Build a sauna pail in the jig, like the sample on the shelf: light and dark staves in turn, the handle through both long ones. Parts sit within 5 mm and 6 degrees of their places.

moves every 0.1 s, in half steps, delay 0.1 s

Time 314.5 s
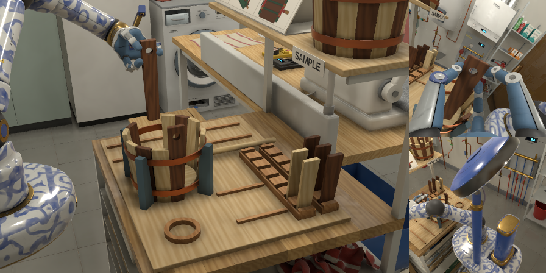C527 R460592536544496410410502456035t500462653i518510646m484511646e389554538

R498574508491500496500e485560550
R499572505494500497500e493556541
R502562499497500499500
R501550497
R501540497500500500500
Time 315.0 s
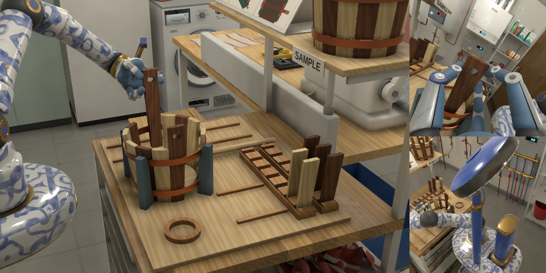C527 R460611537544488411410501456035t500462653i518510646m484511646e387568548

R501528497
R501518497
R501512497504500502500
R502510499509500504500
R502512499512500505500
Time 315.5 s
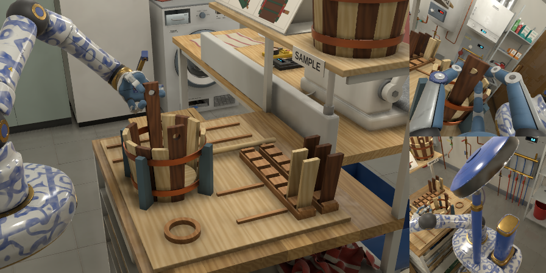C527 R460617536544490411410501456035t500462653i518510646m484511646e389570549

R502516499
R501522497500500500500
R502530499497500499500
R502532499496500498500
R499522498
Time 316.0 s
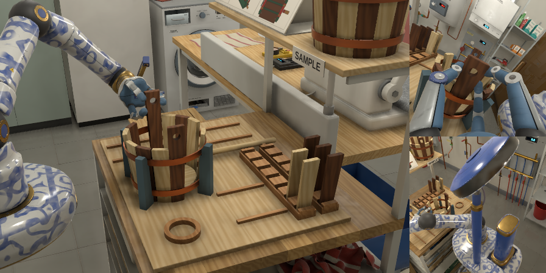C527 R460624536544493410410501456035t500462653i517510646m484511646e390574551

hold
hold
hold
Rt500491499i502501500m496502500
Rt500492499i504502500m495503500
Rt500494498i505503500m495502499
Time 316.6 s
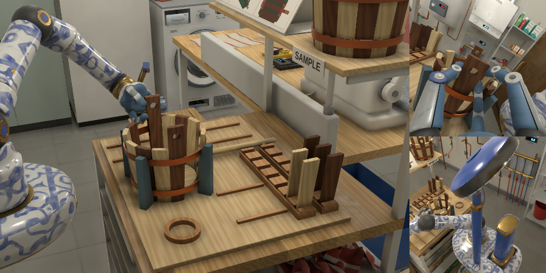C527 R460626536544492410410502456039t500458653i518510646m483511646e390574551

Rt500495497i502502500m497501500
Rt500495497i499500500m499500500
Rt500495497m500499501
Rt500495497
Rt500498498
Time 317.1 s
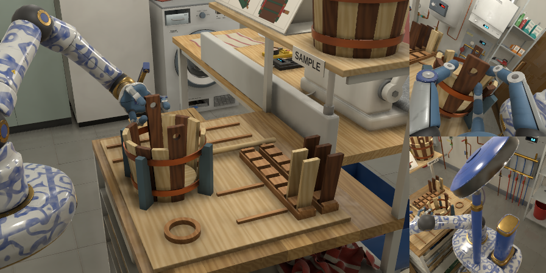C527 R460626536544492410410502456049t500450649i520512646m480512646e390574551

hold
Rt500501499
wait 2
R493498511t500503500i502501500m498501500
R486496524t500508500
R486494531502502496500t500512500
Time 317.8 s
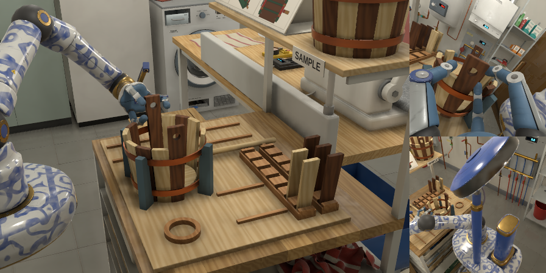C527 R459626538544492410410502456049t500451647i521512646m479512646e389575551

R490492531507504492500t500512500
R505486525516510479500t500512500e504516507
R519478517528516465500t500512500
R536468514539524452500t500503500i499499500m501499500
R549460509545530442500t500503499i493496498m507496498
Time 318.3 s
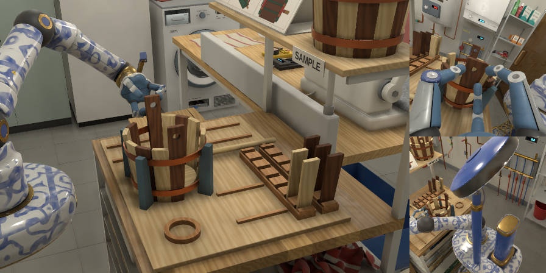C527 R460622544534500406409527467038t500470647i522512646m478513646e394578552

R553460495542532441500t500503500i500500501m500500501
R551464480539532443500t500505500i502501501
R549472461537538444500t500504500m497502501
R550480446536546442500
R549490437533552442500
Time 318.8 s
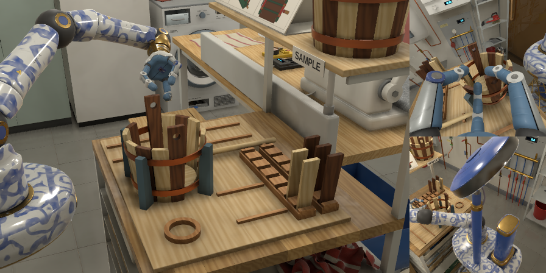C527 R473613539508527404437576516034t500474646i521512647m479512647e409576547

R547498436532556443500
R548504438530560444500e556492465
R546508439527562447500e556492461
R543508443526564448500e553488456
R545508442526566448500e548482452
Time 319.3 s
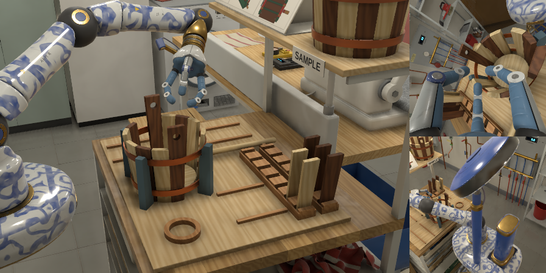C527 R485615523480557420505582557034t500474646i522512647m479512647e426573536

R545510442527568450500e543478450
R546510444526570453500
R549510444524572457500
R553510447522572458500
R555512448519574461500
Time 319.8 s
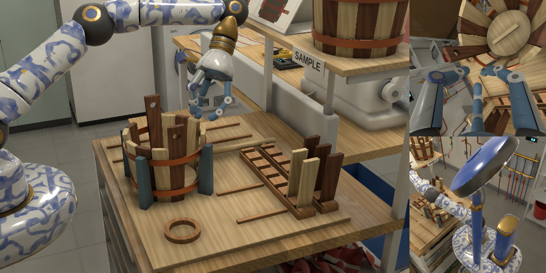C527 R498619508470584456574550545034t500474646i522512647m479513647e437568521

R558512448520576466500
R563512450521578467500
R563512450520580470500
R562514451521580472500e526502453
R563514453521580472500
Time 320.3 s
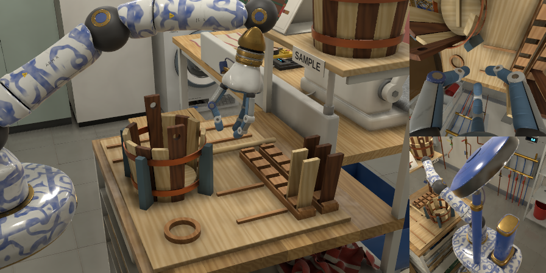C527 R515623495480598493597519482034t500474646i522512647m479513647e448568505

R564514454519580473500
R562516455519580473500
R560516461520578475500
R558516469519576477500
R550516483515562482500e502504503
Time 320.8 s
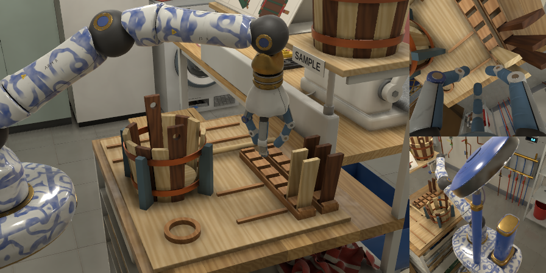C527 R534627484509598517560508421034t500474646i522512647m479513647e450567497

R542516497511544487500e502510508
R541520511507524492500e512522500
R541522516502508496500
R533518513
R521512509
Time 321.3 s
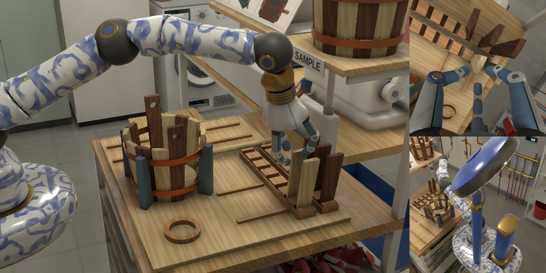C527 R546632484522595520536511407034t500474646i522512647m479513647e455574495

R513506506
R509504504
hold
R503500501
hold
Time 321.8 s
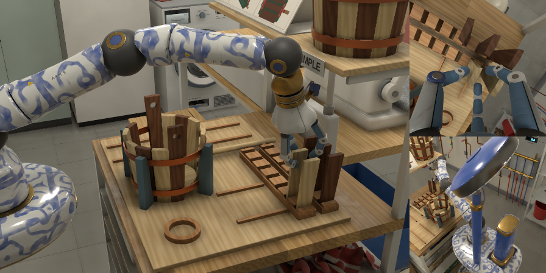C527 R549634486522595520536511407034t500474646i522512647m479513647e456576493

hold
hold
Rt500504500i495497500m504497500
hold
Rt500504501i495497500m504497500
Rt500504501i494497500m505497500
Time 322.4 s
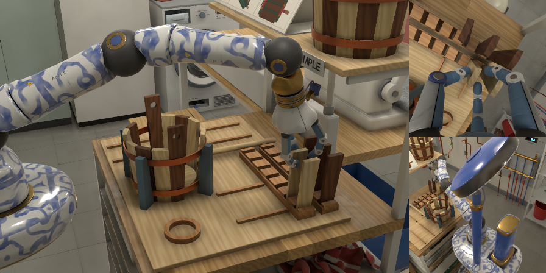C527 R549634486523595520536511407027t500478646i518510647m482510647e456576493

Rt500505500i495497500m505498500
Rt500506500i494497500m505498500
R500500500t500501499i494497499m505497499
Ri494497499m505497499
Ri499499499m504497500
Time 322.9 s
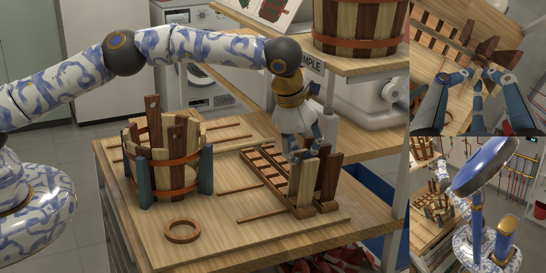C527 R549634486523595520536511408014t500481647i511507647m488507646e456576494

Rm504498500
Rm502499500
Rt500507497i492495496m506496496
Rt500513494i484491491m513492491
Rt500517492i480488487m517489487
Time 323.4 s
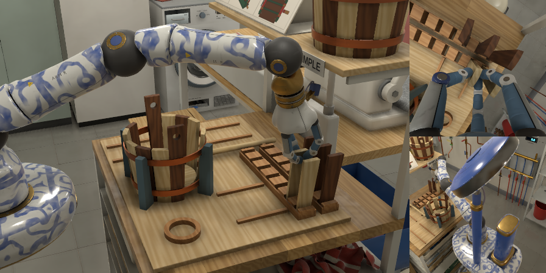C527 R549634486523595520536511407007t500482646i506505645m493505645e456576493

R499490498i484489489
R501476497t500516492i486489489
R498466501m516490488
R494466513i487489490
R486474531
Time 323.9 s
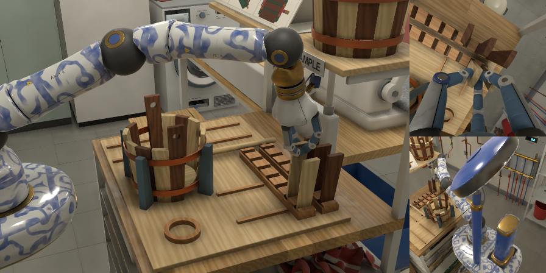C527 R549627487523595520536511407006t500482646i505505645m494505645e455574493

R476488551
R471494554499494498500
R471494542498484497500
R467490531495468496500i487488490e474478531
R454484529494446494500e470472524
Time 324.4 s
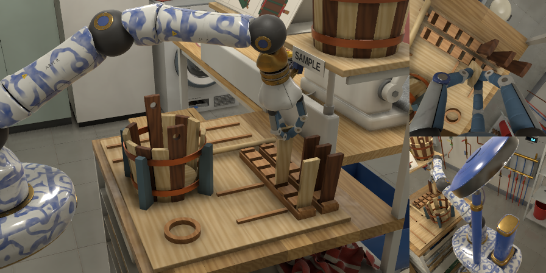C527 R541625498522595521549508413006t500482646i505504645m494505644e448567504

R440470532495428491500e464456514
R430456535495416491500e459448505
R424444537495410491500e459448496
R424438537498408492500e460454491
R424434537499408491500i488487490e462458490
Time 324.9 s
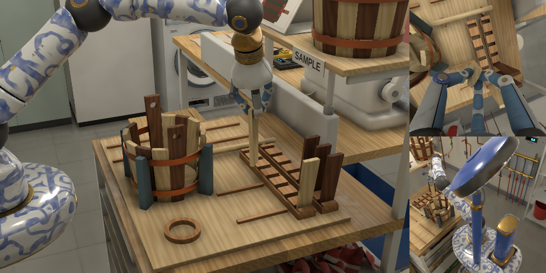C527 R522612508510595531596498473006t500482646i505504645m494505644e436553505

R423432539499408491500e462462490
R423434539499408491500e465466490
R422436540499406489500e464470493
R420444537498406492500
R415456533495408496500
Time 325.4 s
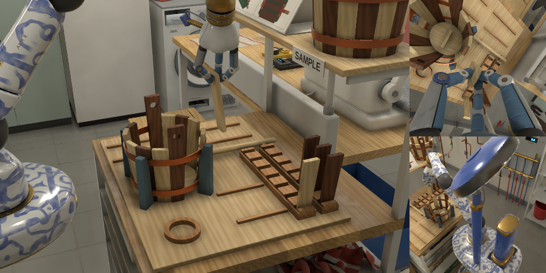C527 R499595519491595530581489558006t500482646i506504645m494504644e424543503

R413470529493410500500
R407482528490408503500
R405492527487406505500t499516492i489486490m515490489
R405498527487408505500e451482514
R407500526487410505500
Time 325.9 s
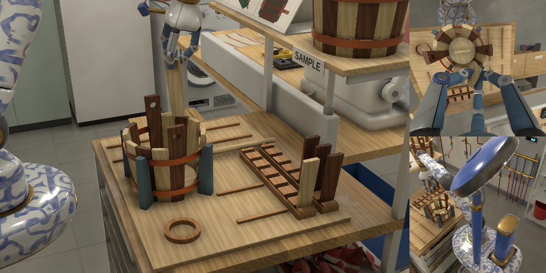C527 R474591526473596504507498600006t500482646i506504645m495504644e411537504

R407500528486410503500
R417500529487414501500
R432500530490424499500
R450502526495442499500
R471502519499464498500
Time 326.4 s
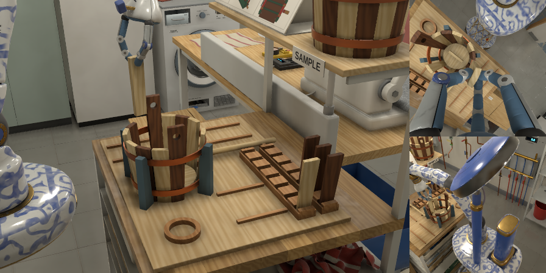C527 R453592533481595476438507578006t500482646i506504645m495504644e398532502

R485500511502482499500
R494500506502492499500
Rt499517492i489486491
hold
hold
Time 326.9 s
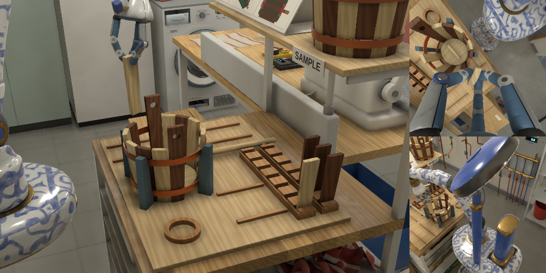C527 R451592534484596475431507572006t500482646i507503645m495504644e396531500

R500500500500500500500
hold
hold
Rt499517491
hold
hold
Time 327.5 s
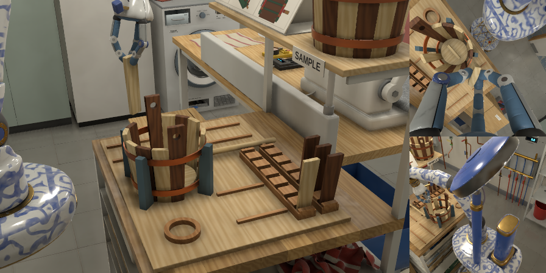C527 R451592534484596475431507572006t500481646i507503645m496504644e396531501

R504502502494506497500
R507508508488512495500
R507514508490512494500t499517491
R505516504493508495500t499517491
R502522499496504498500t499517491
